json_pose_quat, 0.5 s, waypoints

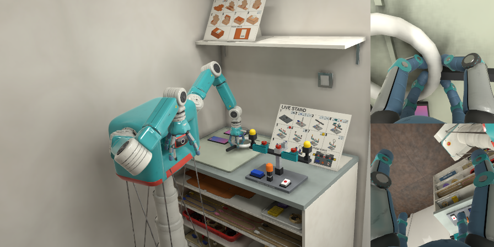R 285 -209 387, 0 0 -100, 0 100 0, 126, tips 0 -73 123, 72 0 123, 0 72 123, -72 0 123. L 118 618 31, -1 0 -100, 53 -85 0, 24, tips 0 23 122, 14 0 122, 0 -15 122, -23 0 122. Base. Camera 1040 -1264 961, -53 78 -34, 84 53 -11
{"right": {"position": [0.285, -0.209, 0.387], "rotation": [0.001, 0.000, -1.000, 0.000], "gripper": 0.126, "thumb": [0.000, -0.073, 0.123], "index": [0.072, 0.000, 0.123], "middle": [0.000, 0.072, 0.123], "ring": [-0.072, 0.000, 0.123]}, "left": {"position": [0.118, 0.618, 0.031], "rotation": [0.001, 0.961, 0.277, -0.003], "gripper": 0.024, "thumb": [0.000, 0.023, 0.122], "index": [0.014, 0.000, 0.122], "middle": [0.000, -0.015, 0.122], "ring": [-0.023, 0.000, 0.122]}, "base": [0.000, 0.000, 0.000]}

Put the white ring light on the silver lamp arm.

{"left": {"position": [0.259, 0.551, 0.134], "rotation": [-0.171, 0.956, 0.153, -0.184], "gripper": 0.009, "thumb": [0.000, -0.007, 0.103], "index": [-0.024, 0.001, 0.088], "middle": [-0.001, 0.022, 0.091], "ring": [0.017, 0.001, 0.092]}}
